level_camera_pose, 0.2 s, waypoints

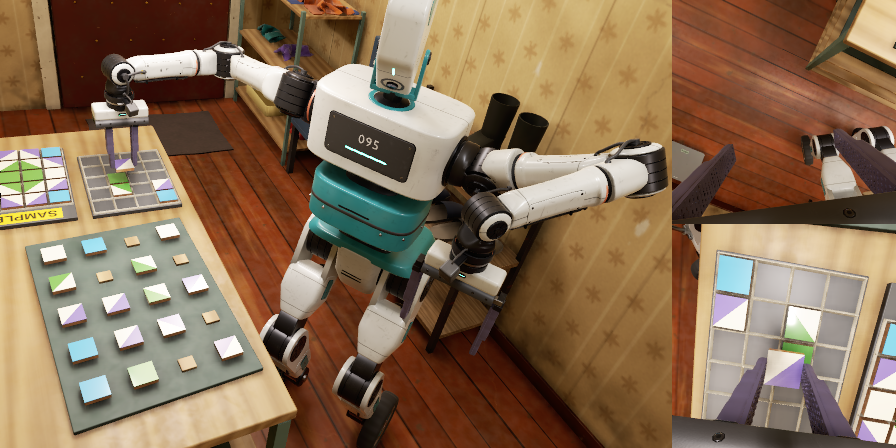R -418 901 1334, 0 100 -1, -89 0 -46, 45. L 326 755 728, 0 100 0, -87 0 49, 128. Base. Camera 971, 11 60 79, 98 -17 0
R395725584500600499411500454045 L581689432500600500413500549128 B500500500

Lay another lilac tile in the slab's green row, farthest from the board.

R383728601500600500414500450035
